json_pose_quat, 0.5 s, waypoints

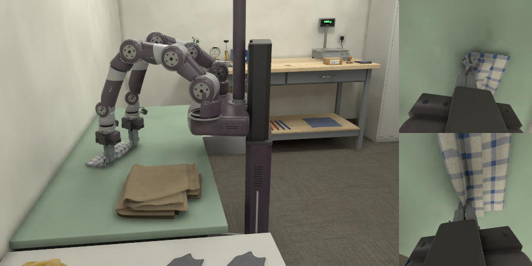R 446 -36 176, 4 0 -100, 98 -20 3, 7. L 483 166 175, 2 0 -100, 98 -20 2, 5. Base. Camera -128 1493 759, 15 -93 -32, -99 -15 -2
{"right": {"position": [0.446, -0.036, 0.176], "rotation": [0.011, 0.774, 0.633, 0.014], "gripper": 0.007}, "left": {"position": [0.483, 0.166, 0.175], "rotation": [0.007, 0.776, 0.631, 0.008], "gripper": 0.005}, "base": [0.000, 0.000, 0.000]}

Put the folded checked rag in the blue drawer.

{"right": {"position": [0.450, -0.037, 0.203], "rotation": [0.001, 0.774, 0.634, 0.003], "gripper": 0.008}, "left": {"position": [0.487, 0.165, 0.202], "rotation": [-0.003, 0.776, 0.630, 0.000], "gripper": 0.000}}
